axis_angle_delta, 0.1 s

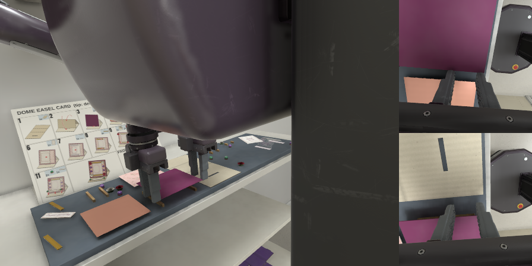R 351 -198 955, 0 1 -100, -100 1 0, 31. L 351 -48 954, 0 -1 -100, -100 0 0, 30. Base. Camera -131 188 1221, 75 -62 -24, -65 -75 -8

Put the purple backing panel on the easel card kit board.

right position: 0.1 0.4 -1.7; rotation: 1.00 -0.06 -0.01 1.0; gripper: 3.0
left position: 0.0 -0.5 -1.7; rotation: -0.99 -0.09 -0.07 1.0; gripper: 3.0
base: 0.0 0.0 0.0
